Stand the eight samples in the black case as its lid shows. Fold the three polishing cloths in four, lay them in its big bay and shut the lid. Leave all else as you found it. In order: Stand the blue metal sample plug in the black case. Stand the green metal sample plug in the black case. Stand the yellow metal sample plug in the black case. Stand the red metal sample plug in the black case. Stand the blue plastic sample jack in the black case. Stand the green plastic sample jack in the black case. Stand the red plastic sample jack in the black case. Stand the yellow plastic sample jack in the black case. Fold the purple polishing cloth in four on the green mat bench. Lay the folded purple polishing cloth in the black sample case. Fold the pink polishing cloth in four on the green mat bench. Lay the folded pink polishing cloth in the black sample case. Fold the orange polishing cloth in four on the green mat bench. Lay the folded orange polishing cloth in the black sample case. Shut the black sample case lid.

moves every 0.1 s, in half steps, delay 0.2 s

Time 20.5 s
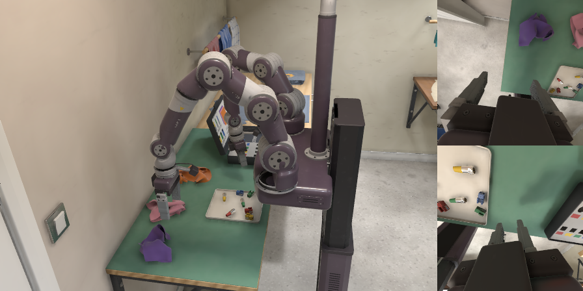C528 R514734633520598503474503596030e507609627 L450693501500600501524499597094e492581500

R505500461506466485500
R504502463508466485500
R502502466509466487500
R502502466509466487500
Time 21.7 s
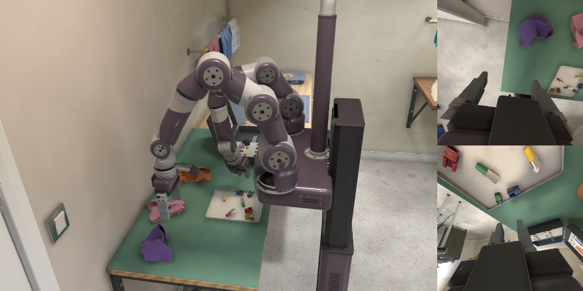C528 R514736611528585545414501551030e496619582 L450693501500600501524499597094e492581500

R496504466512464497500
R494504466512464499500
R494504466510464499500
R494504466510462499500
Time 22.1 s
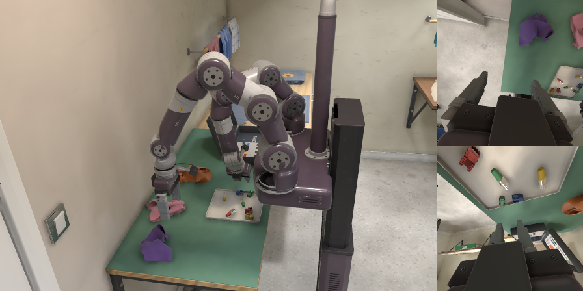C528 R513737603517579559404501527030e500623565 L450693501500600501524499597094e492581500

R496510466510464499500
R497534472508470501500
R498556480504478502500
R499558492502488500500
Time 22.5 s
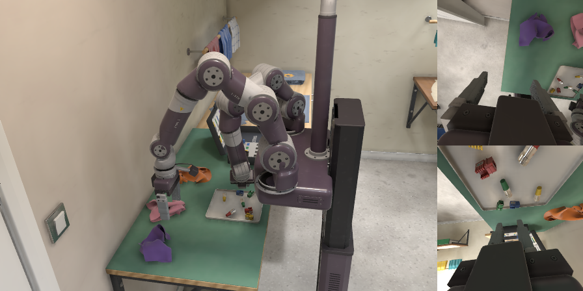C528 R511739596501574567400500501030e507630551 L450693501500600501524499597094e492581500

R502546498500496500500
R502526500
R502510502
hold
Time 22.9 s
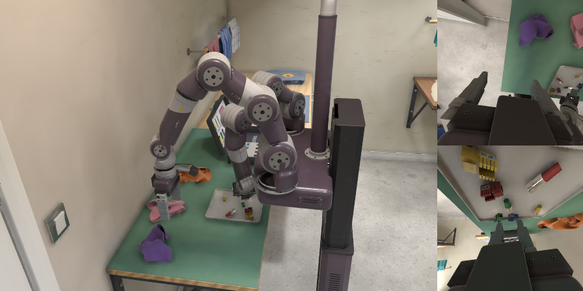C528 R511750594496572569400500494030e507640548 L450693501500600501524499597094e492581500

hold
hold
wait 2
R502498504
hold
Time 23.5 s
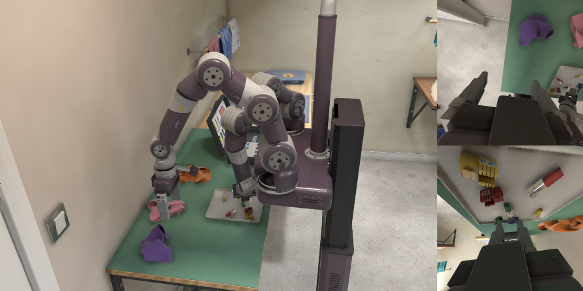C528 R511750594496573568400500494030e507640549 L450693501500600501524499597094e492581500

hold
hold
R502510502
R502520502
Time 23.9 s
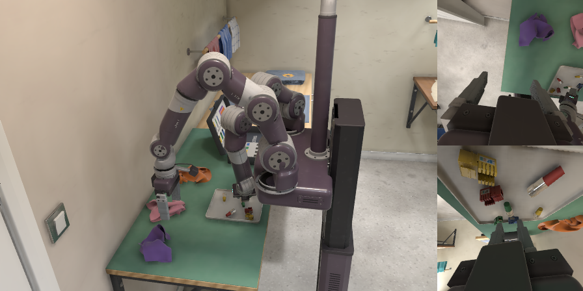C528 R511750594496573568400500494030e507640549 L450693501500600501524499597094e492581500

R502530502
R500536500
R502532502
R502522502
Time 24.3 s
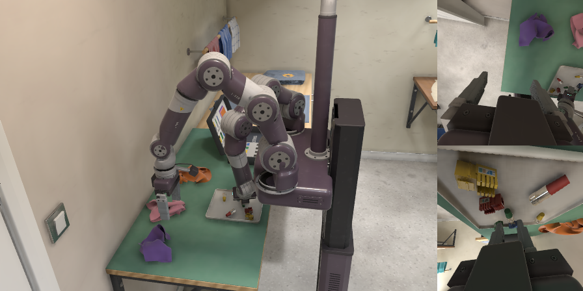C528 R511756594496573569400500494030e507646549 L450693501500600501524499597094e492581500

R502510500
R502504500
hold
hold
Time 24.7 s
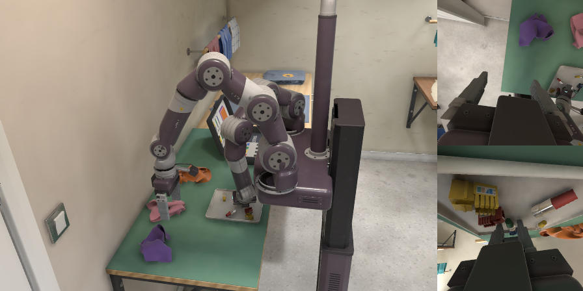C528 R511760594496573568400500494030e507649549 L450693501500600501524499597094e492581500

R502498502500500500492
hold
R502498502500500500492
hold
R502500502500500500493
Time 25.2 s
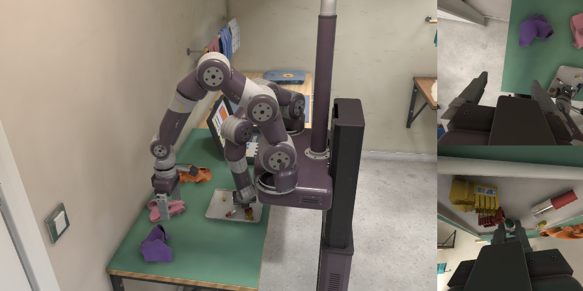C528 R511759594496573568400500494016e507649549 L450693501500600501524499597094e492581500

hold
R502498502500500500493
hold
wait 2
R502472500
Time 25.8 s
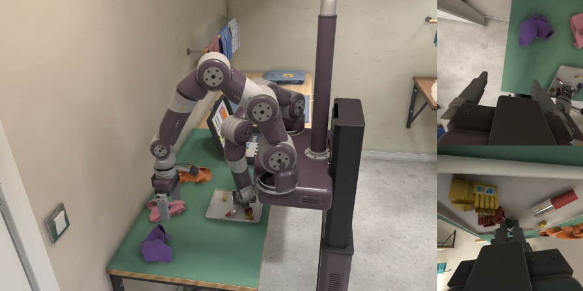C528 R511759594496573569400501494015e507649549 L450693501500600501524499597094e492581500

R502444502498502500500
R505422507496508500500
R506418517494518501500
R507438527492528501500
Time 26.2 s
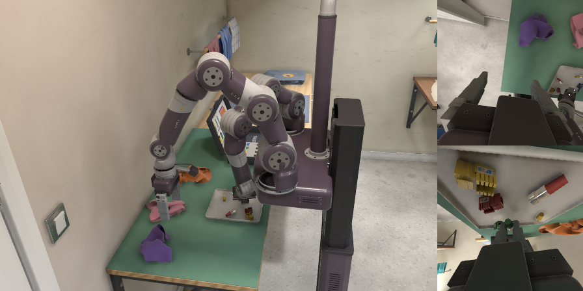C528 R511750594497574567400500496015e507639551 L450693501500600501524499597094e492581500

R510466533490534499500
R510484535488536501500
R508490533486538504500
R508492531486538504500
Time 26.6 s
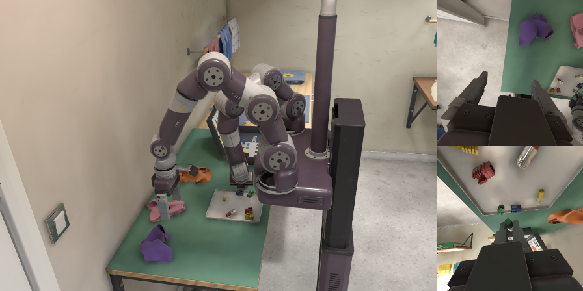C528 R512741601511579560402500518015e501627563 L450693501500600501524499597094e492581500

R508492531486536504500
R508494531487536506500
R506494532489536507500
R506494532489534507500
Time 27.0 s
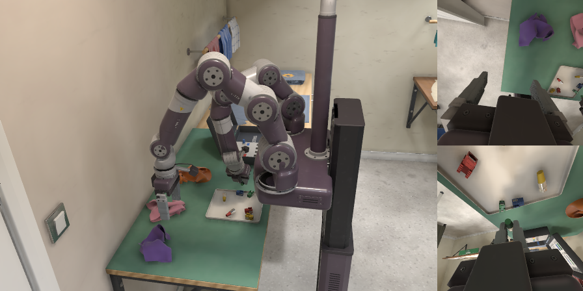C528 R513740607523585546410501543015e497622580 L450693501500600501524499597094e492581500

R506492530489534509500
R504494530489536509500
R504494530489536509500
R504494532489536511500
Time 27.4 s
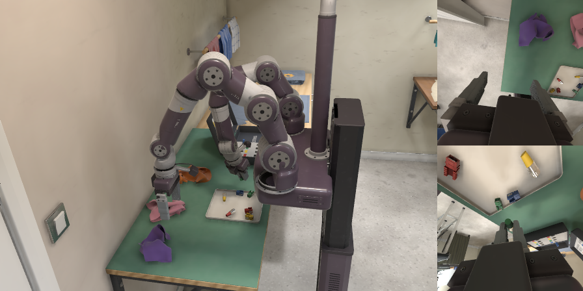C528 R514739614528591532424500565015e498618595 L450693501500600501524499597094e492581500

R502492532489534513500
R502494532491534513500
R502494530491534513500
R500494530494536515500
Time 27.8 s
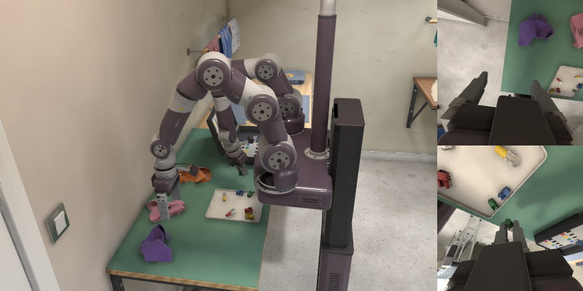C528 R514738622526595516446501584015e501614610 L450693501500600501524499597094e492581500

R500494532494536515500
R500494534494534515500
R500496532496534515500
R498496532498534516500
